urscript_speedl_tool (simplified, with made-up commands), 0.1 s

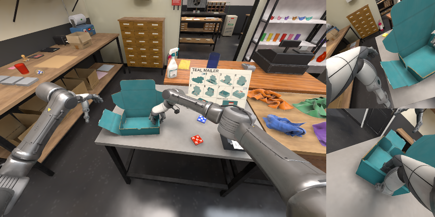R -35 634 557, -2 100 0, -100 -2 -5, 19, tips 16 34 133, 24 69 134, 7 70 134, -11 69 131. L -377 492 513, 19 98 -1, -2 -1 -100, 104, tips 7 27 126, 25 -131 122, 7 -132 122, -12 -132 119. Base. Head 3 42. Camera 663, 0 68 74, 100 0 0

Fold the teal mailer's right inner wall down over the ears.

right: speedl(in_tool([-0.002, -0.007, -0.001, -0.23, -0.03, -0.01]), a=5)
right: rq_move(249)
right: set_thumb([0.000, 0.012, -0.006])
right: set_index([-0.002, -0.013, -0.010])
right: set_middle([-0.006, -0.014, 0.000])
right: set_ring([0.000, 0.000, 0.000])
left: speedl(in_tool([0.000, 0.000, 0.000, 0.00, 0.00, 0.00]), a=5)
left: rq_move(0)
left: set_thumb([0.000, 0.000, 0.000])
left: set_index([0.000, 0.000, 0.000])
left: set_middle([0.000, 0.000, 0.000])
left: set_ring([0.000, 0.000, 0.000])
set_base([0.000, 0.000, 0.00])
set_head([0.00, 0.00])
